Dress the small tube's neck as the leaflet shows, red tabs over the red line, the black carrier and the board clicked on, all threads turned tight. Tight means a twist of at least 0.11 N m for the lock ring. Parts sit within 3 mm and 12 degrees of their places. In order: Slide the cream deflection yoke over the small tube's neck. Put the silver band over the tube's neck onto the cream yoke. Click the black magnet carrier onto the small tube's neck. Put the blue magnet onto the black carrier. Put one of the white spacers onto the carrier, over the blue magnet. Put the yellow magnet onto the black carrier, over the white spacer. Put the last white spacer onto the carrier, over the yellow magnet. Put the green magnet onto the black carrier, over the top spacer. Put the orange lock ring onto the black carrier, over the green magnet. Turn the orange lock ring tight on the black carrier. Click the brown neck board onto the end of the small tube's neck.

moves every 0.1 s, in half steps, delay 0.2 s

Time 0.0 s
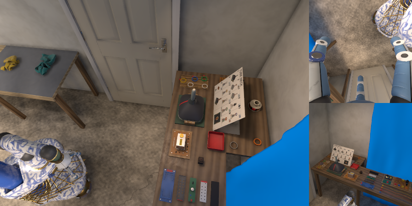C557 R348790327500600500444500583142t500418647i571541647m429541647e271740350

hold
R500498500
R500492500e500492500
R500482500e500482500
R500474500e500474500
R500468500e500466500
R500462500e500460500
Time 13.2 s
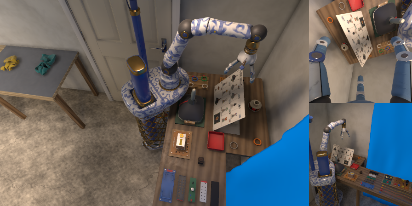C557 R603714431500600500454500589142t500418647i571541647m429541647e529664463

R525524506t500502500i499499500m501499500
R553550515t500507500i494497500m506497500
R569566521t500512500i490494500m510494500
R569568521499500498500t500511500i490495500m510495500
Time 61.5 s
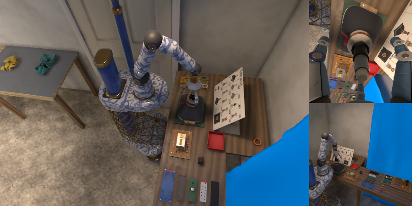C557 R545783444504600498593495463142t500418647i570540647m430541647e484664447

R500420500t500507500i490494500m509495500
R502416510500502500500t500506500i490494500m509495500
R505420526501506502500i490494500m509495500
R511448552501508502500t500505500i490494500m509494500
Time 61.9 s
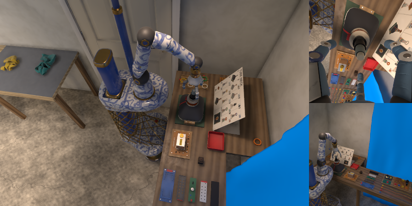C557 R545769445505600498593495463118t500433647i557533647m442534647e476662451

R518482578499508503500t500506500i490494500m509494500
R520514592501506502500t500508500i490494500m510494500
R521536594503506501500t500508500i490494498m510495500
R519550595503506501500t500509499i490494493m510495496
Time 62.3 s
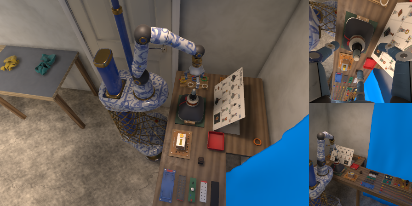C557 R548760458504600498591496458096t500439647i545526647m453527647e472661455

R518556593501506502500t500508499i490495491m510494492
R519560590503504501500t500508499i495497494m509495491
R518562587502504499500t500510497i497499496m505497494e572530509
R517564585502504499500t500512492e574534517
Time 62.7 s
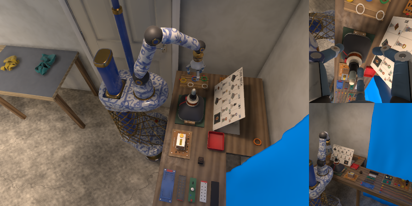C557 R552771478502600498589498454069t500450646i532519640m466520642e485664455

R517568585502504499500t500509495i498499498m502499498
R515570581502504499500t500509501i489493495m511493495
R515572577503506501500t500500501i501500500m499500500
R514576575503506501500t500503497i499499500m501499500
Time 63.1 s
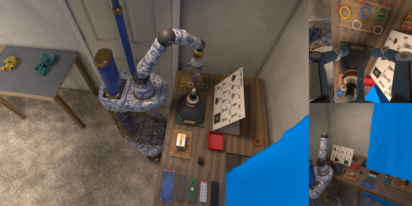C557 R556785496501600498587498451056t500462640i530518637m470517637e501671459

R515580570502504499500t500499495i506503502m494504502
R515584566502504499500t500500496
R514590560502506499500i503502501
R510594546502506499500
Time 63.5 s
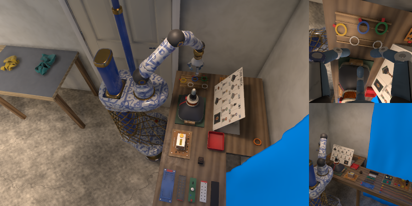C557 R559802512500600499585499448052t500465639i529516636m471517637e514683470

R507598534502504499500
R505588520502504499500e533562529
R502570505
R501542497
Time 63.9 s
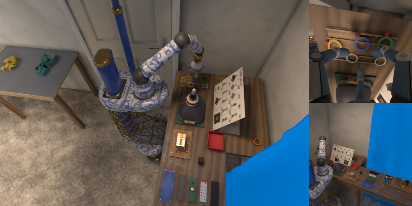C557 R561822522499600499583500444056t500464637i531518637m469518637e524698481

R499516498
R500502500
hold
hold
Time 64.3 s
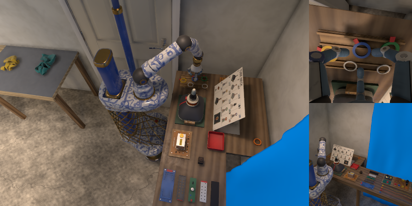C557 R561830522500600500583500444056t500464637i531518637m469518637e527704484

R502512499
R504524498
R504532500
R504534500
R501534497
